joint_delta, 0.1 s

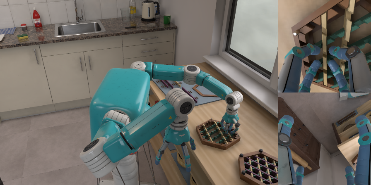R joints 167 108 -126 110 120 -115 -1, 303 -445 345, 0 0 -100, 83 56 0, 126, tips 0 -73 123, 72 0 123, 0 72 123, -72 0 123. L joints 92 24 -82 52 -85 81 -76, 597 96 37, 1 -1 -100, -53 -85 0, 26, tips 0 20 123, 20 0 123, 0 -20 123, -20 0 123. Torso joints 317. Base. Camera 293 -1094 974, -14 85 -51, 99 15 -3

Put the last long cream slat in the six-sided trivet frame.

Rt500500500m500500500 L508506503508504508504501t500500500i501500500m500500500r500500500 B500500500
